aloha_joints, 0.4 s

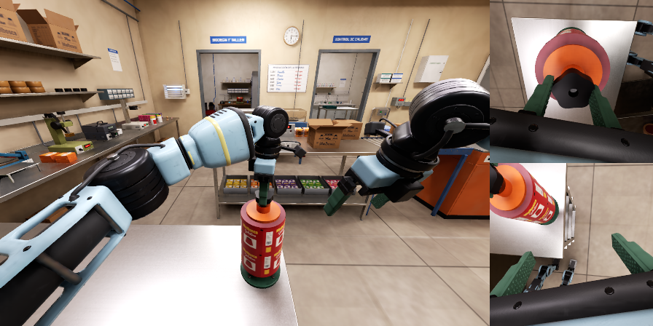R joints 135 44 -100 110 -74 78 -137, 443 -160 366, 32 18 -93, 40 -92 -4, 110. L joints 110 5 -81 57 94 -105 -40, 539 31 307, -1 1 -100, -100 6 1, 50. Torso joints 510. Base. Camera 114 15 590, 90 15 -40, 17 -99 0
[1.926, 0.081, -1.421, 0.986, 1.641, -1.824, -0.698, 0.45, 2.355, 0.767, -1.753, 1.924, -1.291, 1.361, -2.394, 1.00, 0.510, 0.000, 0.000, 0.000]

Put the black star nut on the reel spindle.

[1.925, 0.081, -1.421, 0.986, 1.640, -1.823, -0.698, 0.79, 2.355, 0.767, -1.753, 1.924, -1.291, 1.361, -2.394, 1.00, 0.510, 0.000, 0.000, 0.000]
